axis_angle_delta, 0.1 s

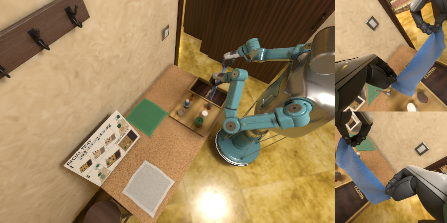R 464 -77 303, 0 1 -100, 98 21 0, 0, tips 17 43 123, 21 57 125, 5 52 123. L 465 114 302, 0 1 -100, -98 21 0, 0, tips 16 -45 122, 21 -56 126, 4 -52 123. Base. Camera 418 872 1223, 22 -41 -89, -87 -49 1

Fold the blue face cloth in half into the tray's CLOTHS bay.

right position: 0.0 0.1 0.0; rotation: -0.95 -0.05 0.31 0.1; thumb: 0.4 3.2 -1.9; index: -0.2 -2.6 -1.3; middle: 0.0 -0.9 -0.5
left position: 0.0 0.1 0.0; thumb: 0.4 -3.1 -1.8; index: -0.1 2.6 -1.3; middle: 0.1 0.8 -0.4
base: -0.1 -3.9 0.3
